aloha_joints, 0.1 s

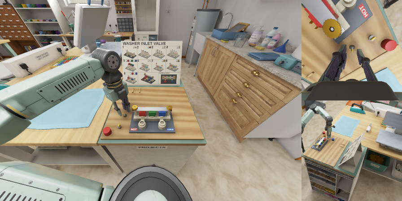R joints -88 110 71 119 61 95 -87, 574 138 57, -3 -4 -100, -78 63 0, 30. Torso joints 560. Base. Head 0 43. Camera 239 -1 435, 73 0 -68, 0 -100 0
[-1.528, 1.922, 1.246, 2.077, 1.059, 1.665, -1.524, 0.25, 0.560, 0.000, 0.000, 0.000, -0.002, 0.750]

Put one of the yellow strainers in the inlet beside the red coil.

[-1.506, 1.885, 1.285, 2.016, 1.015, 1.694, -1.475, 0.25, 0.560, 0.000, 0.000, 0.000, -0.003, 0.750]
